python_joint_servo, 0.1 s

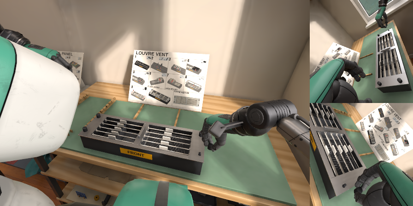R joints 91 111 -67 134 103 -56 -3, 400 -332 128, 5 2 -100, 89 45 5, 7, tips 15 37 124, 24 58 125, 6 60 125, -10 42 57, -22 41 51. L joints 104 61 -61 91 124 -82 -37, 513 201 267, 5 -20 -98, -26 94 -20, 46, tips 15 -16 124, 24 -77 125, 6 -77 126, -10 -40 66, -21 -39 59. Torso joints 178. Base. Camera 24 -216 499, 84 12 -52, 14 -99 -1
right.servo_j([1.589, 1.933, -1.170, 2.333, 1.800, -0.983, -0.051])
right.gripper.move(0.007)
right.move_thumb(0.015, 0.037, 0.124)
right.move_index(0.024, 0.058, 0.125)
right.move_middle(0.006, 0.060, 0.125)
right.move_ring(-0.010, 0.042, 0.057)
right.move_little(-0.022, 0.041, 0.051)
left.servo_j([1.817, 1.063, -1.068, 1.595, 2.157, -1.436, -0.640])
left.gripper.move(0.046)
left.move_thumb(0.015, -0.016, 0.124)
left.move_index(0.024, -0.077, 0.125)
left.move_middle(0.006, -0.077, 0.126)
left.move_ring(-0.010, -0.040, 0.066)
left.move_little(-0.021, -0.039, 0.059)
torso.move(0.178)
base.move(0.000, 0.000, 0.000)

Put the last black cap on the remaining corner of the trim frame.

right.servo_j([1.585, 1.900, -1.155, 2.364, 1.815, -0.995, -0.057])
right.gripper.move(0.000)
right.move_thumb(0.017, 0.049, 0.119)
right.move_index(0.022, 0.051, 0.123)
right.move_middle(0.006, 0.054, 0.123)
right.move_ring(-0.010, 0.042, 0.056)
left.servo_j([1.817, 1.062, -1.068, 1.594, 2.157, -1.436, -0.640])
left.move_middle(0.006, -0.077, 0.125)
left.move_little(-0.022, -0.040, 0.059)
